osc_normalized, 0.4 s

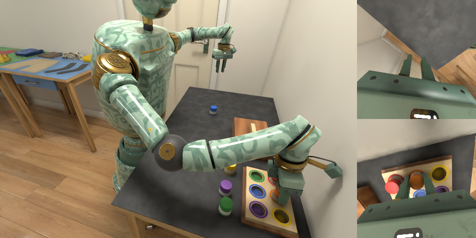R 655 -304 843, 16 0 -99, 2 -100 1, 33. L 375 396 949, -1 0 -100, -86 -51 1, 24. Base. Camera 464 -676 1298, -26 79 -56, 95 32 1

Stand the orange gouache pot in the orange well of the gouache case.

[0.001, -0.006, 0.000, 0.000, 0.000, 0.000, 0.22, 0.000, 0.000, 0.000, 0.000, 0.000, 0.000, 0.56, 0.000, 0.000, 0.000]
